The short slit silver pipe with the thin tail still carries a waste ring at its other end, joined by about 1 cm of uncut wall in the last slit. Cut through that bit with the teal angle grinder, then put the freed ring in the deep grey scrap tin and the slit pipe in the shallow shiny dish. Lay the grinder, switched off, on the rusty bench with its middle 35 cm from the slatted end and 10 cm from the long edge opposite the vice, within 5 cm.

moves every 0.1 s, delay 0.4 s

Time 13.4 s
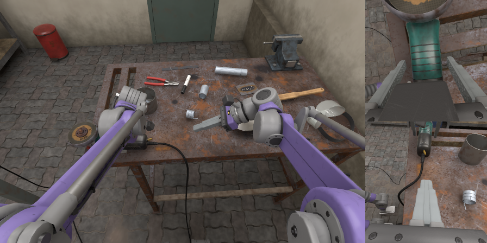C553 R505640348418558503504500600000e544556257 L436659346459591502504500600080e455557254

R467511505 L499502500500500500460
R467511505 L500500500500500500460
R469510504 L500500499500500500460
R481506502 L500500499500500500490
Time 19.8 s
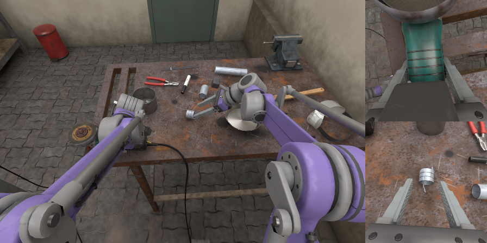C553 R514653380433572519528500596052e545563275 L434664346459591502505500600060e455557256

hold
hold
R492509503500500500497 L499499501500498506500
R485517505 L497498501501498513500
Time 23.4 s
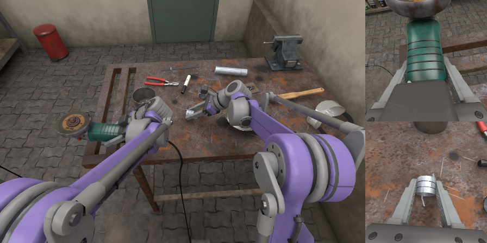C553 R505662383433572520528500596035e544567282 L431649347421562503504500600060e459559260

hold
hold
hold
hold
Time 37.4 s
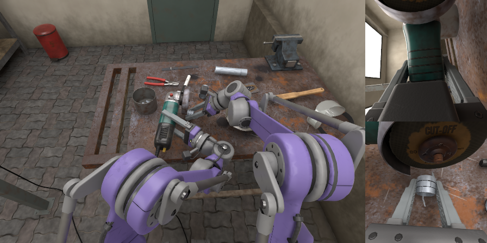C553 R505663382433572519528501596035e544567282 L481641362420497559494600496060e484573275

hold
hold
hold
L500498499501503500500
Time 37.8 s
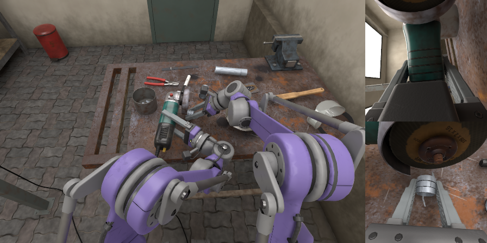C553 R505663382433572519528501596035e544567282 L481641362420497559494600496060e484573275

L500499498501505499500
L499499497501506499500
L499499497501506499500
L500499498500506499500
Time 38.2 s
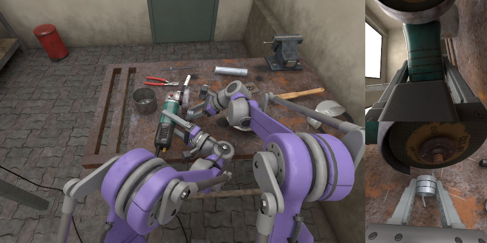C553 R505663382433572519528501596035e544567282 L481641362420497560494600496060e484573275

L500499498500505499500
L500500499501503500500
L500500500
L500501500
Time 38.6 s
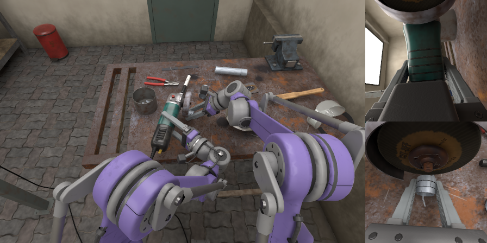C553 R505663382433572519528500596035e544567282 L480642361426498567495600497060e483571273

L500500500501500499500
hold
L500498500
hold
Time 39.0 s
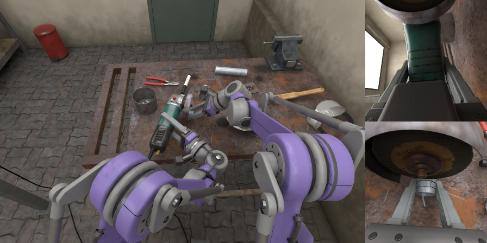C553 R505663382433572519528500596035e544567282 L481643361429498570495600497060e482571273

hold
hold
hold
hold
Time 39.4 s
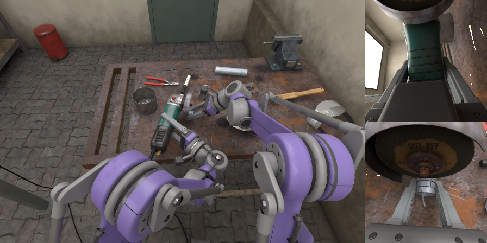C553 R504663382433572519528500596035e544567282 L481643361429499570496600497061e482571273

hold
hold
L500495500
L500494500
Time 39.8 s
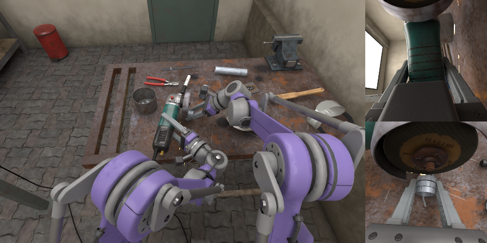C553 R504663382433572519527501596035e544568282 L480643361429499570496600497061e482571273

L500494500
L500494499
hold
hold
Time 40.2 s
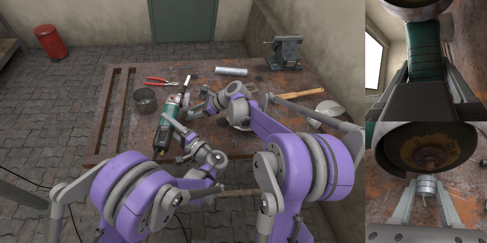C553 R504663382433572519528501596035e544567282 L480643361429499570496600497060e482571273

hold
hold
hold
hold
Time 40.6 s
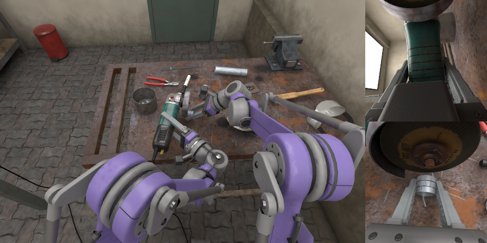C553 R504663382433572519528501596035e544567282 L480642360429499570496600497060e482570272

hold
hold
hold
hold
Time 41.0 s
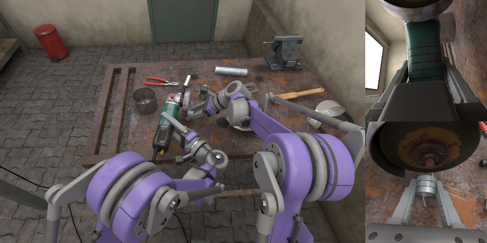C553 R504663382433572519528501596035e544567282 L480642360429499570496600497060e482570272

R501503501 L499498500501504499500
R501504501 L498499499501507499500
L497500498501508499500
R501505501 L497500499501507498500
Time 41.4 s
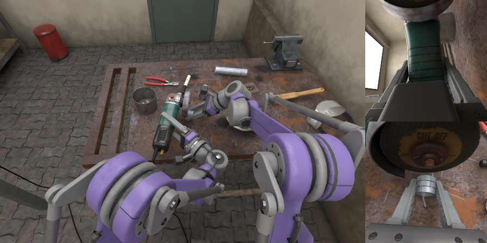C553 R504663382433572519528501596035e544567282 L480642360429499570496600497060e482570272

L498500499
R500505500 L500501500500501500500
L501501501
L501500500
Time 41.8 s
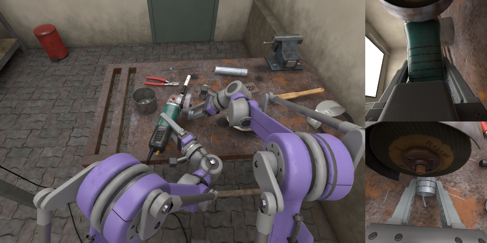C553 R505663383433571519528501596035e544568283 L480643360436500577496600497060e480568271

hold
L501499499500500500500
hold
hold
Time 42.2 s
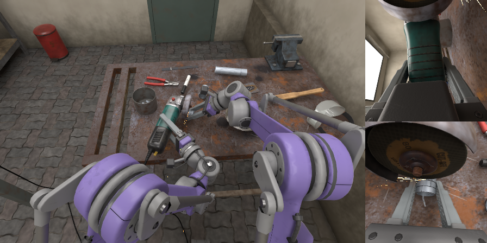C554 R510667383432571519527500596036e549571283 L485647360438501578497600497061e485571271

hold
hold
hold
L501497500
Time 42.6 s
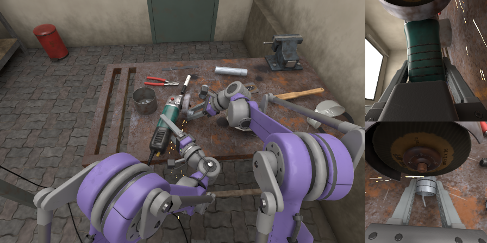C553 R504664382433572519527501596035e544568283 L480644360437500578497600498061e480568271

hold
L501497500
L500494500
L500491499
